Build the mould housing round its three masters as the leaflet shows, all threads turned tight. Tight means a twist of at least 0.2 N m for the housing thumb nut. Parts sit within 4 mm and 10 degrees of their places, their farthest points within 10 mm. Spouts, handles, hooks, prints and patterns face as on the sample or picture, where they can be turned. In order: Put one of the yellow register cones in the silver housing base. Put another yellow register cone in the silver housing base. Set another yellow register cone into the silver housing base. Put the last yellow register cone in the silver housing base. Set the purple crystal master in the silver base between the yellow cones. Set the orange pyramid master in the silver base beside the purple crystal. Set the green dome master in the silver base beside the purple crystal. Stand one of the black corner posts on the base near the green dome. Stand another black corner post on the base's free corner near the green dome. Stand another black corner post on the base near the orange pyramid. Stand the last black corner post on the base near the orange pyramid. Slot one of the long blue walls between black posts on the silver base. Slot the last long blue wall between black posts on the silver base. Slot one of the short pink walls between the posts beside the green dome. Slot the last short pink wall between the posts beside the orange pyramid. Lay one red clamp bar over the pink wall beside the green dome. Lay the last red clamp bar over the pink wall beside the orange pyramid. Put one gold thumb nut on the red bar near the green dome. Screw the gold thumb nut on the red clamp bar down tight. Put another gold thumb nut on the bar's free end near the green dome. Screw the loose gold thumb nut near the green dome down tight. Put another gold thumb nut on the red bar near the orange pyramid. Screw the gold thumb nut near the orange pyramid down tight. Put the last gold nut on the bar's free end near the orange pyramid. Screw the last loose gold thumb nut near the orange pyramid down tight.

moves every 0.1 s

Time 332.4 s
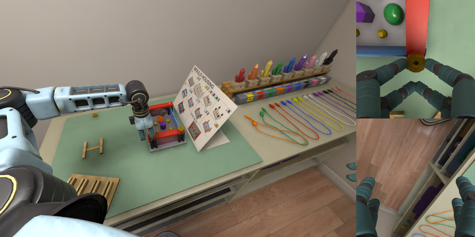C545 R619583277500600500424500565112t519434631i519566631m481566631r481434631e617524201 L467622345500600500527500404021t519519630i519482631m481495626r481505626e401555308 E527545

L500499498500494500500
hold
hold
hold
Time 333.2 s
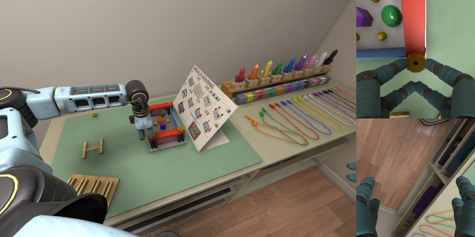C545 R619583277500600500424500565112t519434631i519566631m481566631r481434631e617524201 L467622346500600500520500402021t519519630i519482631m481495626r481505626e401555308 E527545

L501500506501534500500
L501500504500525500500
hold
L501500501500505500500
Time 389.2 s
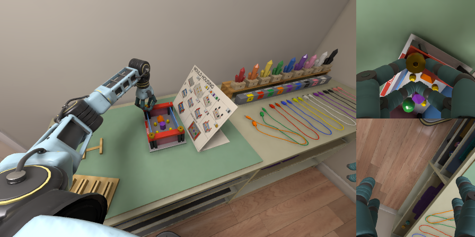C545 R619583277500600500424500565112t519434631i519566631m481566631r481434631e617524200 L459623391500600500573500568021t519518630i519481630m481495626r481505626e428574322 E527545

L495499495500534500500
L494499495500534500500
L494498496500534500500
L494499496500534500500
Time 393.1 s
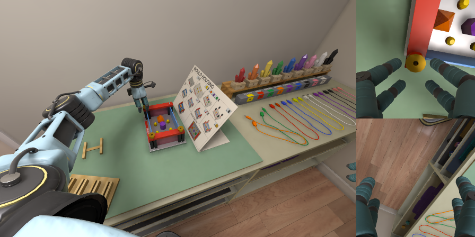C545 R619583277500600500424500565112t519434631i519566631m481566631r481434631e617524200 L452622393500600500547500412040t519528631i519472631m481477630r481523630e424570321 E527545

L500497498
L499487498
L499474499
L499456499
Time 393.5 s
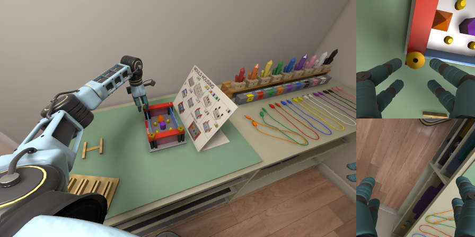C545 R619583277500600500424500565112t519434631i519566631m481566631r481434631e617524200 L452618393500600500547500412038t519527631i519473631m481474631r481527631e423569321 E527545

L500443499
L500435498
L500433498
L500433498
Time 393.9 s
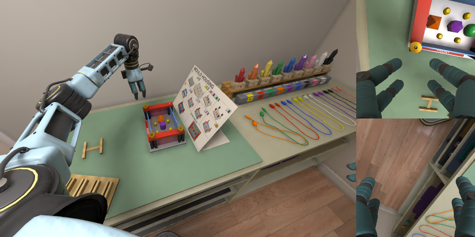C545 R619583277500600500424500565112t519434631i519566631m481566631r481434631e617524200 L452597393500600500547500411038t519527631i519473631m481473631r481527631e424561323 E527545

L500433498
L500433498e519462506
L500436498e519455503
L499446498e517456500
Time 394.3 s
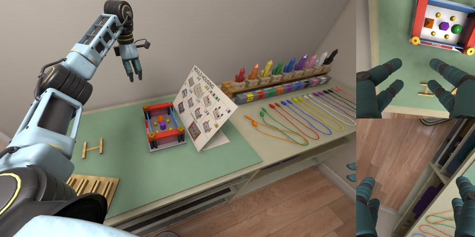C545 R619583277500600500424500565112t519434631i519566631m481566631r481434631e617524200 L452574393500600500546500411038t519527631i519473631m481473631r481527631e430548325 E527545

L499459498e515464498
L499476499
hold
L499498499
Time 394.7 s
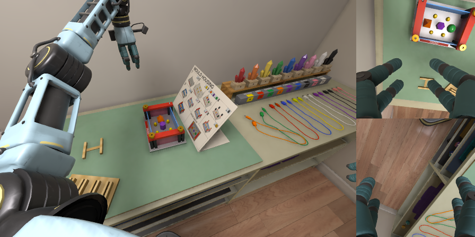C545 R619583277500600500424500565112t519434631i519566631m481566631r481434631e617524200 L451563393500600500547500412038t519527631i519473631m481473631r481527631e433539325 E527545

hold
hold
B501499500
B506494502
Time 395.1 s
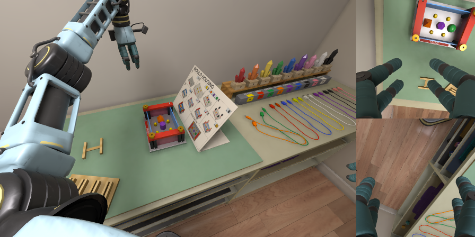C545 R619583277500600500424500565112t519434631i519566631m481566631r481434631e617524200 L451563393500600500547500411038t519527631i519473631m481473631r481527631e433539325 E527545

B514485504
B523476507
B532467510
B538461512
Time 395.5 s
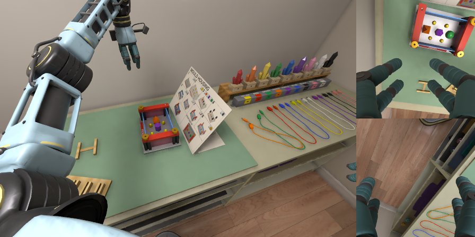C545 R620583277500600500424500565112t519434631i519566631m481566631r481434631e619524201 L452563393500600500546500411038t519527631i519473631m481473631r481527631e435539325 E527545

B542457512
B543456513
B542456513
B539460512
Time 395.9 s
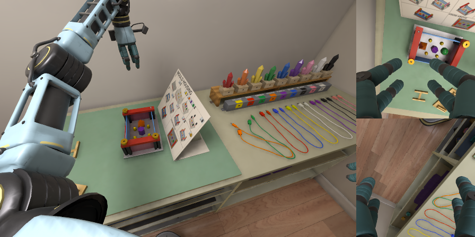C545 R619583277500600500424500565112t519434631i519566631m481566631r481434631e620524201 L451563393500600500547500411038t519527631i519473631m481473631r481527631e435539325 E527545

B534465510
L498499498 B526473508
B517482505
B508491502
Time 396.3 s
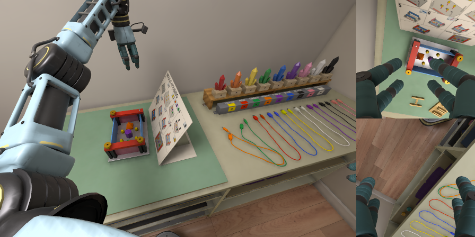C545 R618584276499600500424500565112t519434631i519566631m481566631r481434631e615524199 L451563392499600500547500412038t519527631i519473631m481473631r481527631e431539324 E527545

B505494502
B510488504
B518477507
B526467509
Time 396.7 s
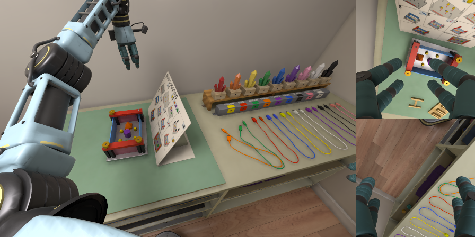C545 R620582277501600500424500565112t519434631i519566631m481566631r481434631e620524201 L452563393501600500547500411038t519527631i519473631m481473631r481527631e437539326 E527545

B533459511
B537454512
B539451513
B539451514
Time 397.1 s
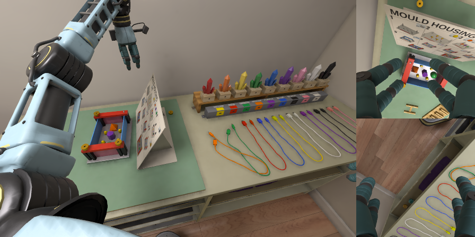C545 R619583277499600500424500565112t519434631i519566631m481566631r481434631e616524200 L452563393500600500547500411038t519527631i519473631m481473631r481527631e433539325 E527545

B537454513
B533460512
B527467509
B519475507
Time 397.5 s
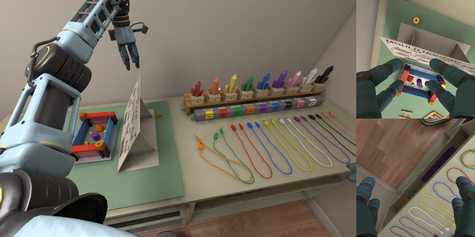C545 R618583277499600500424500565112t519434631i519566631m481566631r481434631e615524200 L451563392499600500547500412038t519527631i519473631m481473631r481527631e432539324 E527545

B511485504
B505493502
B506492502
B512482505
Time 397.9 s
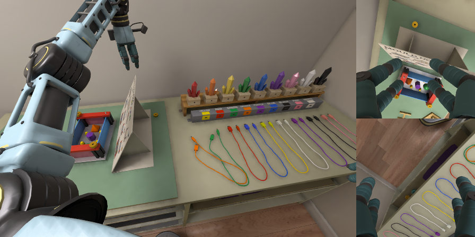C545 R618583277500600500424500565112t519434631i519566631m481566631r481434631e617524200 L451563392500600500547500412038t519527631i519473631m481473631r481527631e433539325 E527545

B520470508
B526460511
B531452512
B533448514
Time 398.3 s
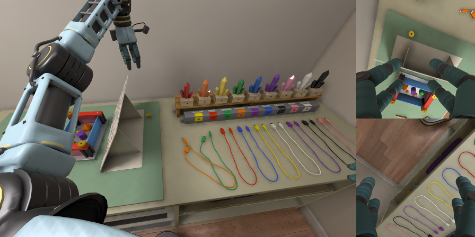C545 R620583277500600500424500565112t519434631i519566631m481566631r481434631e617524200 L452563393500600500546500411038t519527631i519473631m481473631r481527631e434539325 E527545

B534448514
B533450514
B531454512
B526460511
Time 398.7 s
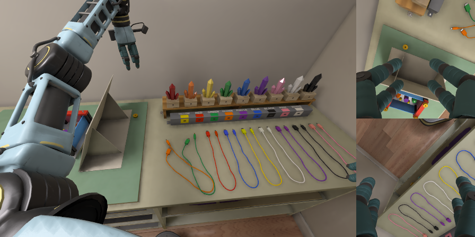C545 R619583277500600500424500565112t519434631i519566631m481566631r481434631e617524200 L451563393500600500547500412038t519527631i519473631m481473631r481527631e433539325 E527545

B520469508
B513480506
B506492502
hold
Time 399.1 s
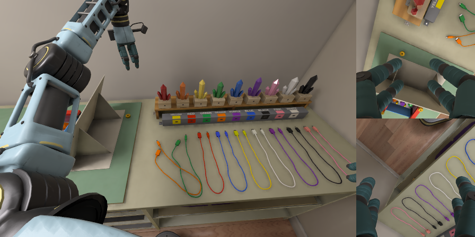C545 R618583277499600500424499565112t519434631i519566631m481566631r481434631e615524200 L451562392499600500547500412038t519527631i519473631m481473631r481527631e431539324 E527545

hold
hold
hold
hold
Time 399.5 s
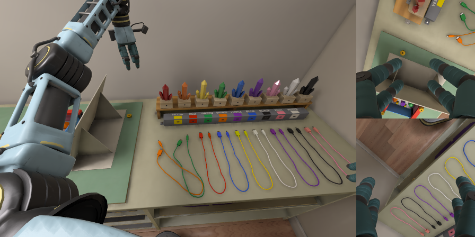C545 R619583277500600500424500565112t519434631i519566631m481566631r481434631e617524200 L452563393500600500547500411038t519527631i519473631m481473631r481527631e434539325 E527545

hold
hold
hold
L511498491501500498500
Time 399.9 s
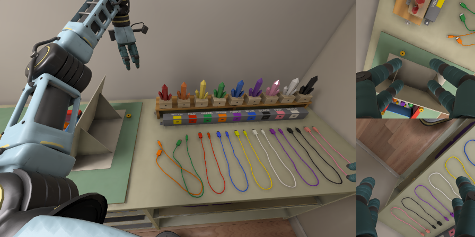C545 R619583277500600500424500565112t519434631i519566631m481566631r481434631e617524200 L451563393500600500547500411038t519527631i519473631m481473631r481527631e433539325 E527545

L526497482502499497500e485503496
L540496473503499495500e479501494
L548497466503499493500e479499493
L553498463503499492500
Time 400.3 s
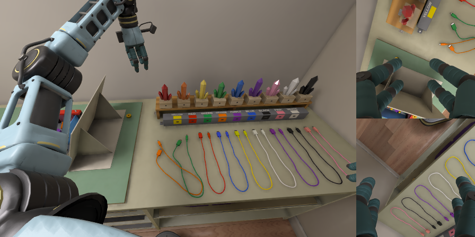C545 R619583277500600500424500565112t519434631i519566631m481566631r481434631e617524200 L464562385504600504548501412038t519527631i519473631m481473631r481527631e427540323 E527545

L554498462503499492500
L555498463503499492500
L555498463503499491500
L555499463503499491500
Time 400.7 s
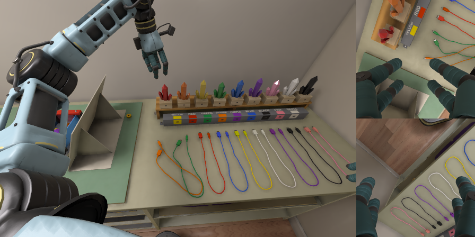C545 R619583277500600500424500565112t519434631i519566631m481566631r481434631e617524200 L483562373513599509549501413038t519527631i519473631m481473631r481527631e425541322 E527545

L555499462503499491500
L555498462503499492500
L555498463504499492500
L555499463504499492500e519496505
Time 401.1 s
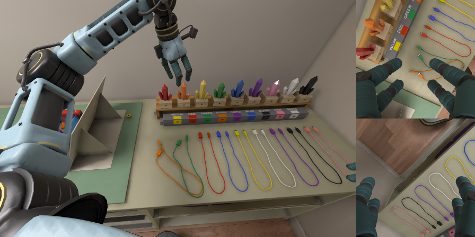C545 R619583277500600500424500565112t519434631i519566631m481566631r481434631e617524200 L501561362521597513550501413038t519527631i519473631m481473631r481527631e429541324 E527545

L553499464504499492500e521496505
L545499469503499493500e520495504
L534499476502499494500
L520499485
